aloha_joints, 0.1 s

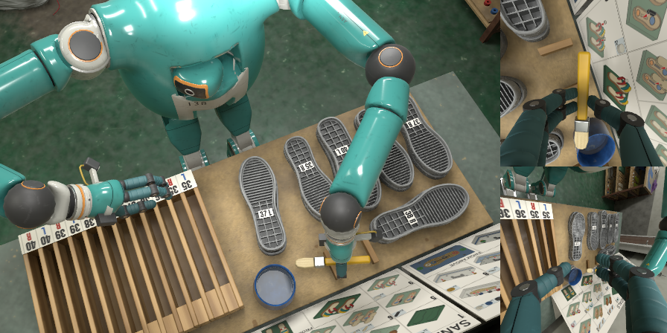R joints 74 94 -42 112 140 -70 -53, 397 -204 307, 1 71 -70, -1 70 71, 36, tips 0 -27 146, 12 26 147, -12 26 147. L joints 104 40 -87 70 -92 74 30, 626 110 119, 23 5 -97, 90 -40 20, 10, tips 0 13 145, 12 -15 146, -12 -14 146. Torso joints 464. Base. Camera 719 -125 1118, -35 13 -93, 39 92 -2
[1.813, 0.695, -1.524, 1.215, -1.606, 1.298, 0.522, 0.08, 0.000, 0.013, 0.145, 0.012, -0.015, 0.146, -0.012, -0.014, 0.146, 1.285, 1.648, -0.739, 1.959, 2.447, -1.229, -0.932, 0.29, 0.000, -0.027, 0.146, 0.012, 0.026, 0.147, -0.012, 0.026, 0.147, 0.464, 0.000, 0.000, 0.000]

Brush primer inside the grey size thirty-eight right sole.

[1.866, 0.679, -1.574, 1.383, -1.808, 1.194, 0.451, 0.00, 0.000, -0.010, 0.133, 0.012, 0.004, 0.138, -0.012, 0.003, 0.139, 1.285, 1.649, -0.739, 1.960, 2.448, -1.229, -0.932, 0.28, 0.000, -0.027, 0.146, 0.012, 0.026, 0.147, -0.012, 0.026, 0.147, 0.464, 0.000, 0.000, 0.000]
